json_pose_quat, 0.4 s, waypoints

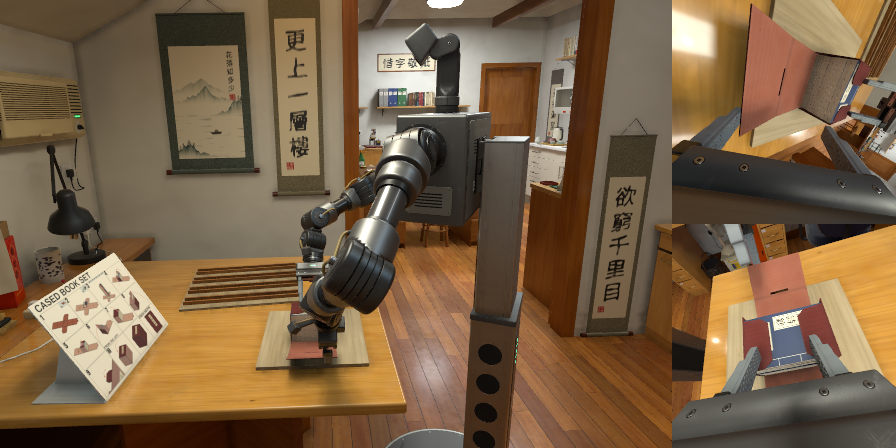R 422 111 123, -34 62 -71, 88 48 0, 68. L 283 283 103, 32 -58 -75, 36 -66 66, 110. Base. Camera -242 1252 706, 44 -86 -25, -89 -45 -2
{"right": {"position": [0.422, 0.111, 0.123], "rotation": [0.330, -0.473, -0.794, -0.194], "gripper": 0.068}, "left": {"position": [0.283, 0.283, 0.103], "rotation": [0.342, 0.906, 0.234, 0.087], "gripper": 0.110}, "base": [0.000, 0.000, 0.000]}

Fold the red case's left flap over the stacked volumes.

{"right": {"position": [0.422, 0.112, 0.122]}, "left": {"position": [0.309, 0.238, 0.170], "rotation": [0.394, 0.886, 0.225, 0.100]}}
